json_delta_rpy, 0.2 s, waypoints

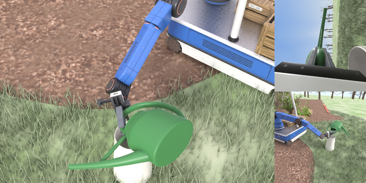R 38 1137 420, -67 70 24, -31 2 -95, 26. Camera -524 1774 1618, 40 -52 -76, -80 -61 0

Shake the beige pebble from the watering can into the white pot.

{"arm": {"position": {"x": -11.8, "y": 1.3, "z": 10.8}, "rotation": {"roll": 0.5, "pitch": 3.3, "yaw": -0.2}, "grip": 0.00}}
